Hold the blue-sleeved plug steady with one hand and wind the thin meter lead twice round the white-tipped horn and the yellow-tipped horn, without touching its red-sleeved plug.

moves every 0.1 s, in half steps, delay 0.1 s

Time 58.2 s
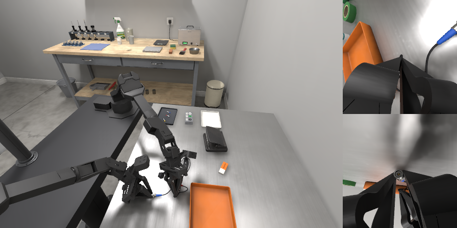C539 R481655318570569481490536593013 L504651319516576436447561559006

R507472506503500495517 L500436500
L504418516493500496500
R503472513 L508396533491496494500
R497460512 L512380550491492494500
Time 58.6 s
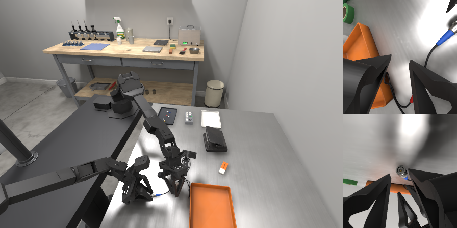C539 R482654317570569480491537593029 L503651319514576437447559560029

R490442508 L515378565491488494500
R475418502505496497500 L516386576491484494500
R464394497505492495500 L514392584491480494500
R455386491507488496500 L511392589491478494500
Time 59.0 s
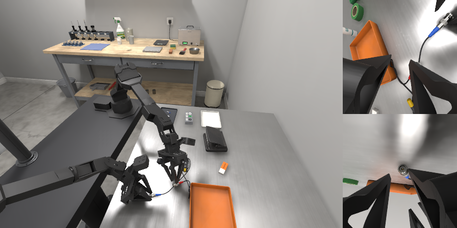C539 R480652316569569480490537592030 L503640328517576438444559558029

R449390483508482494500 L505392594491478494500
R443396473505476495500 L502390599493478494500
R436398466505472495500 L501392605493476494500
R432396460505468495500 L501390612494474492500
